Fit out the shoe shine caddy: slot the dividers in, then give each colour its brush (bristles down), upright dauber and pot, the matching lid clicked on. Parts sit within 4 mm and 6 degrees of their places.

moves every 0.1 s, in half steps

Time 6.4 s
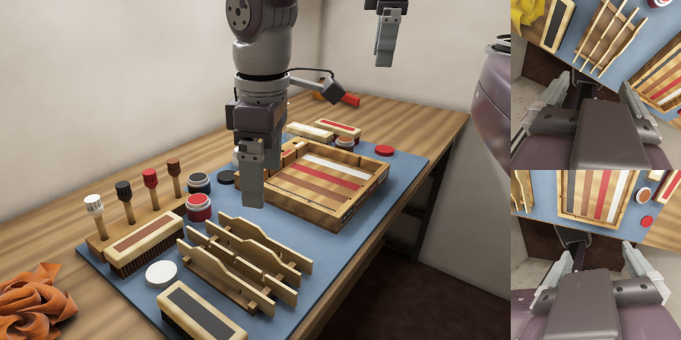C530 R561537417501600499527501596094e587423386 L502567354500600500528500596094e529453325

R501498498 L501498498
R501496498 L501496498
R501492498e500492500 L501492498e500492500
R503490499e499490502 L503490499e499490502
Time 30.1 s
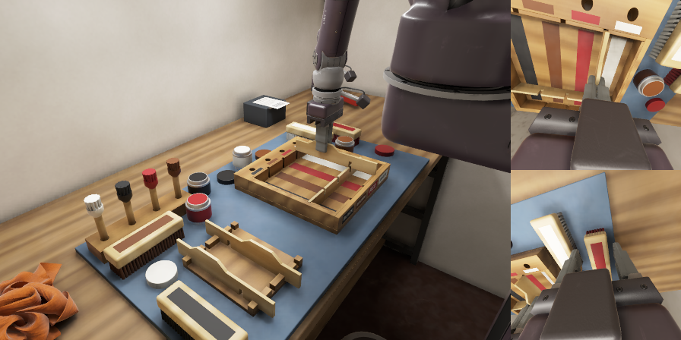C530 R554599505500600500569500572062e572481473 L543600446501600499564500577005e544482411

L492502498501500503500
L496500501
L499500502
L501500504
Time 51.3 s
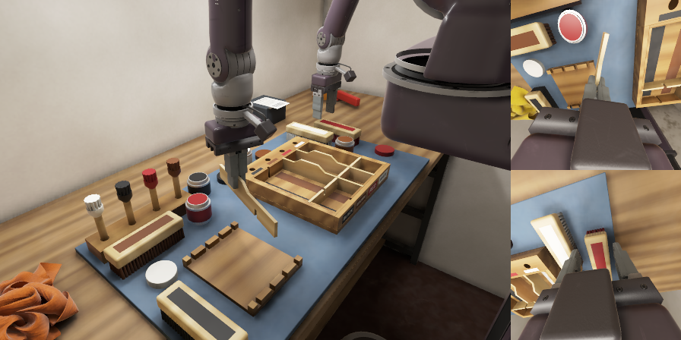C530 R553599504500600500569500572062e572481473 L492589392500600499588501547005e502463382

L567502585503484499500
L575502579503480499500
L579500574503476499500
L583502567501476498500
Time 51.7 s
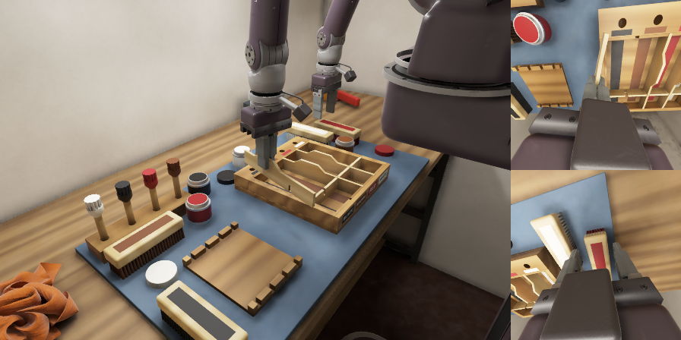C530 R554599505500600500569500572062e572481473 L505589408499600499582501558005e516464394

L583510562501476498500
L574516557503478499500
L548526534503480499500
L517532512503484499500
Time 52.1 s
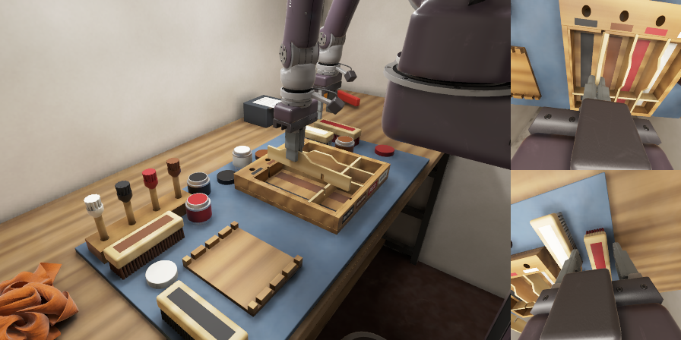C530 R554599505500600500569500572062e572481473 L522593421500600499569501573005e528469402

L503524499503488499500
L501512496500492500500
L501504496500496500500
hold
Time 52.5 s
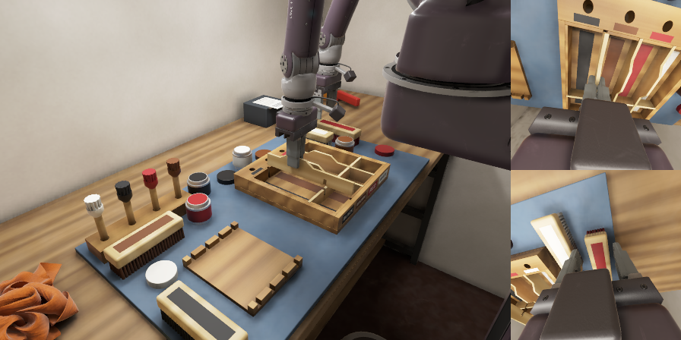C530 R553599504500600500569500572062e572481473 L522597421500600500564500577005e527472403

hold
L501498498
hold
hold
L504508501498500499500
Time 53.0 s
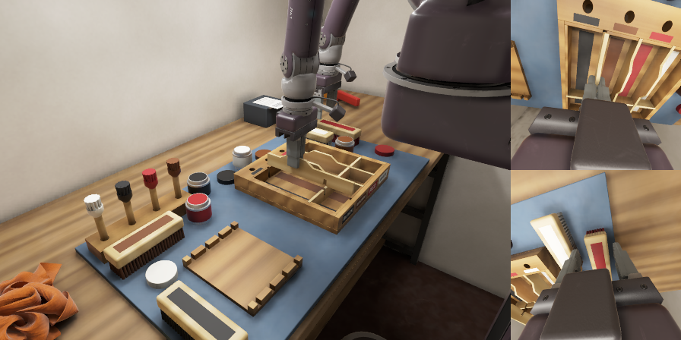C530 R554599505500600500569500572062e572481473 L522597421500600500564500577005e527472403

L505514504499500497500
L503512503
L501506498
L497502495
